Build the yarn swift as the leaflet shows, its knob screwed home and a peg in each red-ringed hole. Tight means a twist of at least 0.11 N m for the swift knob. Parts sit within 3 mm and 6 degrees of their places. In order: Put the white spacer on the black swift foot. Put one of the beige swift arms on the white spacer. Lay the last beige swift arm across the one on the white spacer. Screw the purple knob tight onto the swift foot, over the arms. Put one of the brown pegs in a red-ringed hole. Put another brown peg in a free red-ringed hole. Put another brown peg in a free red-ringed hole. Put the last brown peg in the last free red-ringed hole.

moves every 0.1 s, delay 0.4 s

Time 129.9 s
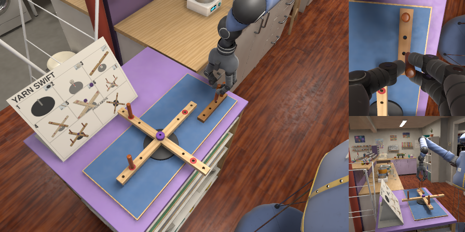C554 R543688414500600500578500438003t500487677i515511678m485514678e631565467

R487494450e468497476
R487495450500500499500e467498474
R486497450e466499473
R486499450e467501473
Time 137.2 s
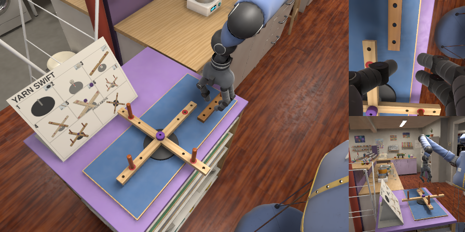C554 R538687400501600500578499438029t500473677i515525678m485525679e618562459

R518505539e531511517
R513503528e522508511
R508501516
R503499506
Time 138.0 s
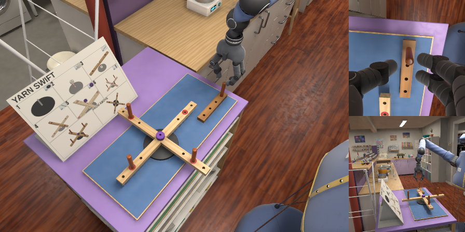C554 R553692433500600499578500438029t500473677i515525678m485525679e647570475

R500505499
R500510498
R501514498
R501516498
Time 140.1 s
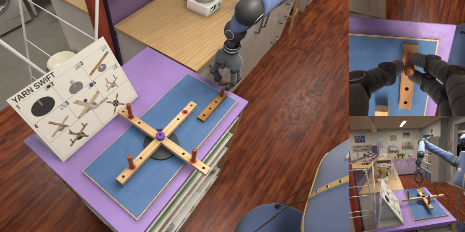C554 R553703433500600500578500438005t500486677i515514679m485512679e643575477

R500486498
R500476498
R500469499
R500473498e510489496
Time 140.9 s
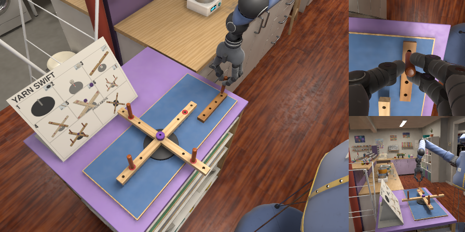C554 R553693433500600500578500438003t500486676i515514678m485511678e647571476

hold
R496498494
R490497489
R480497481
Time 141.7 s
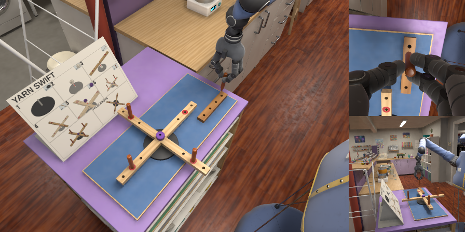C554 R551688431500600500578500438003t500486676i515514678m485511678e645568474

R462495465e458498477
R465496468500500500500e462499478
R470497472e467501480
R479497479e477501486
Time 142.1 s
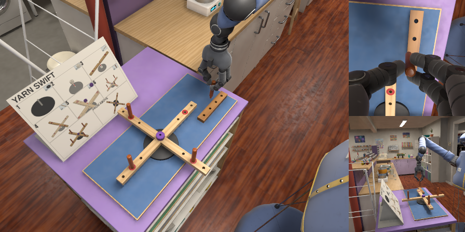C554 R536688419502600501578499438003t500486676i515514678m485511678e626564465

R488497487
R495498494
hold
hold
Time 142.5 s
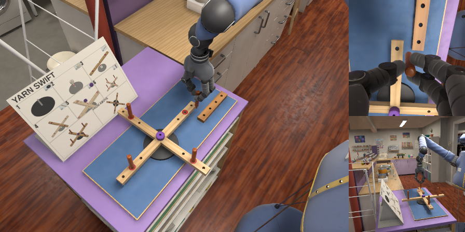C554 R520687405503600501578499438003t500486676i515514678m485511678e609563454

hold
R496499499
R491500501
R487501502
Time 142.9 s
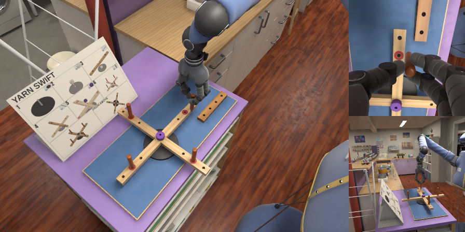C554 R517686402503600501578499438003t500486676i515514678m485511678e605563452

R487501502
R491501501
R496502500
R499501499
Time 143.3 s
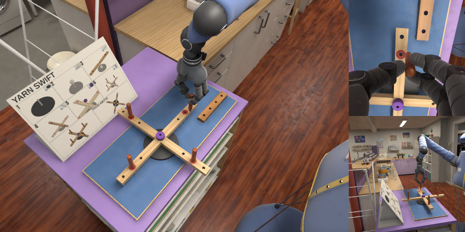C554 R515686403502600501578499438003t500486676i515514678m485511678e604563452

R500500498
R500500498
hold
hold
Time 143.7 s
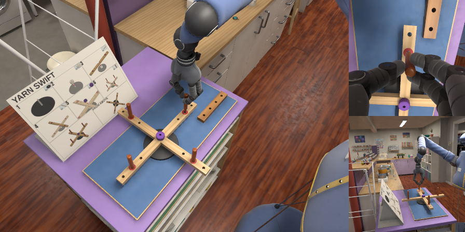C554 R510688404503600501578499438003t500486676i515514678m485511678e601565451

hold
R500500499
R500501498
R500503498
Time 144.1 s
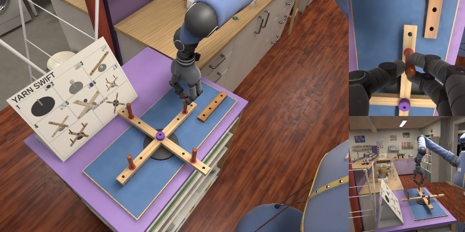C554 R510688404502600501578499438003t500486676i515514678m485511678e601565451

R500504498
R501505499
R501506499
R500506499
R500505498
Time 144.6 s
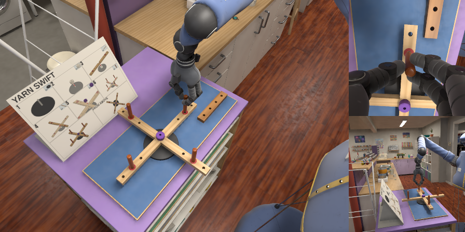C554 R510690404502600501578499438003t500486676i515514678m485511678e600566451

hold
hold
R501499499
hold
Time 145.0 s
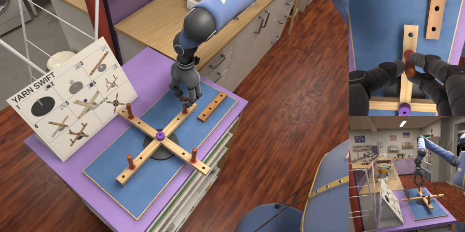C554 R510693404502600501578499438003t500486676i515514678m485511678e599567452

Rt500501500
Ri500499500
Rt500499500i500501500m500501500
Rt500498500i500502500m500503500
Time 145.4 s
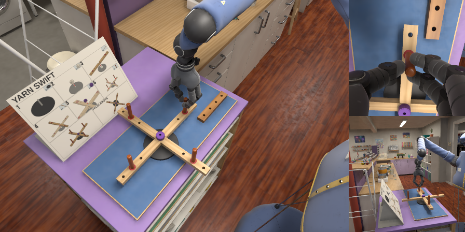C554 R510693404502600501578499438003t500486676i515514678m485511678e599568452

Rt500496500i500504500m500504500
Rt500495500i500505500m500505500
Rt500490500i500510500m500512500
Ri500508500
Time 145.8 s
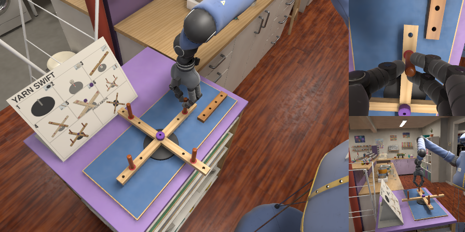C554 R510693404502600501578499438005t500486677i515515678m485511678e599568452

Rt500494500i500505500
hold
hold
hold
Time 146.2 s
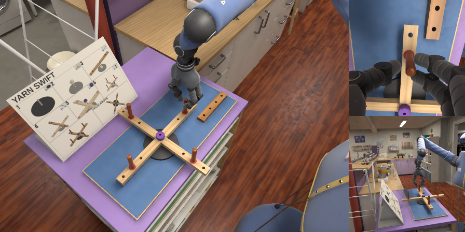C554 R510693404502600501578499438021t500478677i515522678m485520678e599568452

R500494498
R500487498e503494497
R501478499500500501500e509489497
R502469498499500502500t500496500i500504500m500504500e513487499
R505462496t500488500i500512500m500512500
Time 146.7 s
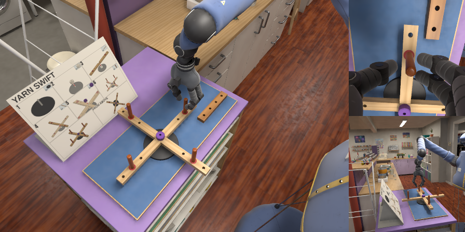C554 R510693404502600501578499438029t500474677i515525678m485525678e599568452

R508459493t500480500i500520500m500520500
R511464491500500500500t500483500i500517500m500517500
R512470490
R510479492e510490496
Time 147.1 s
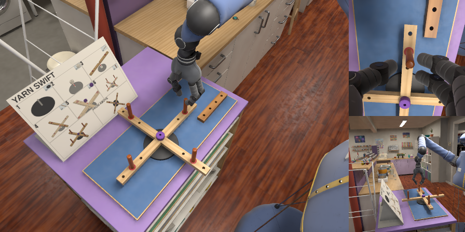C554 R510685404501600501578500438030t500473677i515526678m485526678e603563451

R506488494e505493496
R502494496
Rm500501500
hold
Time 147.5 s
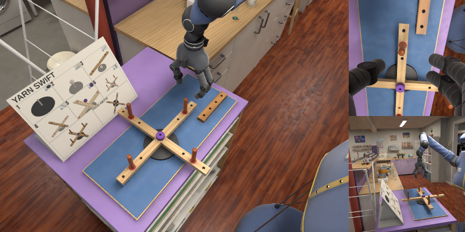C554 R515669401500600500578500438069t500453677i515545678m485545678e611556449

hold
hold
hold
hold
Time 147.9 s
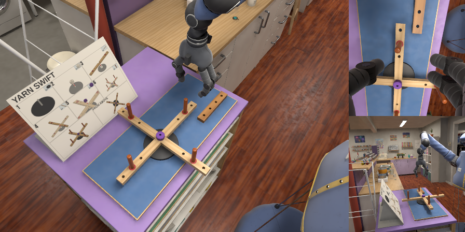C554 R516666399500600500578500438071t500452677i515546678m485546678e612553448

hold
hold
hold
hold
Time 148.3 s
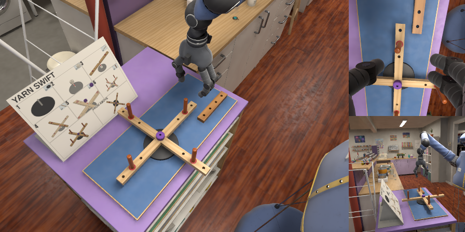C554 R516666399500600500578500438071t500452677i515546678m485546678e612553448

hold
hold
hold
